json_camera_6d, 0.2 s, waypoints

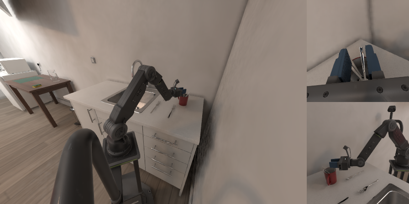R 261 -102 892, 91 -19 38, 42 45 -79, 28. Camera 502, 0 -87 -50
{"arm": {"position": [0.261, -0.102, 0.892], "rotation": [0.021, -0.872, -0.489, 0.422, 0.451, -0.787], "gripper": 0.028}}

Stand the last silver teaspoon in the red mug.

{"arm": {"position": [0.228, -0.114, 0.867], "rotation": [0.021, -0.872, -0.489, 0.422, 0.451, -0.787], "gripper": 0.054}}
